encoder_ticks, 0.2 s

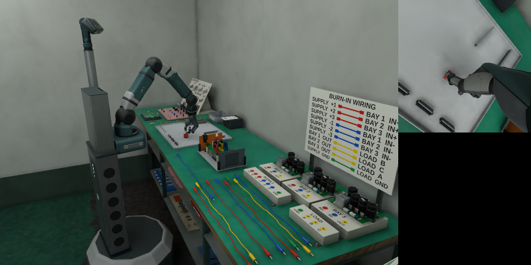R joints -6 31 109 40 12, 487 65 854, -60 6 -79, 79 -9 -61, 0, tips 68 51 108, 20 43 118, 5 35 74. Torso joints 581. Base. Camera -385 -1646 1527, 46 82 -33, 87 -50 -3
1983,2400,3290,2507,2184,0,68,51,108,20,43,118,5,35,74,581,0,0,2048

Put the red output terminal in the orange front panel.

1958,2425,3283,2487,2209,0,68,51,108,21,43,118,5,35,74,581,0,0,2048
